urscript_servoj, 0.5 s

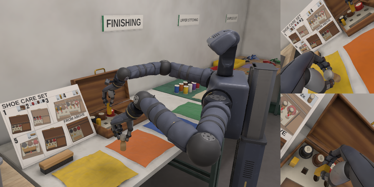R joints 96 12 -92 74 -121 87 -96, 660 -36 141, -1 -1 -100, 93 -38 -1, 15, tips 16 31 124, 23 61 125, 6 61 125, -10 43 56, -22 42 51. L joints 91 89 -80 131 80 -65 30, 430 320 155, 0 -1 -100, -97 26 0, 20, tips 15 -27 124, 24 -63 126, 6 -63 125, -10 -43 56, -22 -42 51. Torso joints 600. Base. Camera 85 1201 680, 28 -90 -33, -95 -31 3
servoj([1.6688, 0.2087, -1.6054, 1.2882, -2.1110, 1.5242, -1.6696]) # right
rq_move(215) # right
set_thumb([0.016, 0.031, 0.124]) # right
set_index([0.023, 0.061, 0.125]) # right
set_middle([0.006, 0.061, 0.125]) # right
set_ring([-0.010, 0.043, 0.056]) # right
set_little([-0.022, 0.042, 0.051]) # right
servoj([1.5905, 1.5579, -1.4011, 2.2893, 1.3928, -1.1401, 0.5271]) # left
rq_move(201) # left
set_thumb([0.015, -0.027, 0.124]) # left
set_index([0.024, -0.063, 0.126]) # left
set_middle([0.006, -0.063, 0.125]) # left
set_ring([-0.010, -0.043, 0.056]) # left
set_little([-0.022, -0.042, 0.051]) # left
set_torso([0.600])
set_base([0.000, 0.000, 0.0000])

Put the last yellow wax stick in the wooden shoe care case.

servoj([1.5942, 0.1162, -1.6474, 1.1805, -2.1625, 1.4418, -1.6396]) # right
rq_move(253) # right
set_thumb([0.018, 0.045, 0.120]) # right
set_index([0.022, 0.052, 0.123]) # right
set_middle([0.006, 0.056, 0.123]) # right
servoj([1.5901, 1.5604, -1.4014, 2.2887, 1.3951, -1.1375, 0.5242]) # left
rq_move(241) # left
set_thumb([0.017, -0.039, 0.121]) # left
set_index([0.022, -0.055, 0.123]) # left
set_middle([0.007, -0.058, 0.123]) # left
set_little([-0.021, -0.042, 0.051]) # left
set_base([0.000, 0.000, -0.0003])
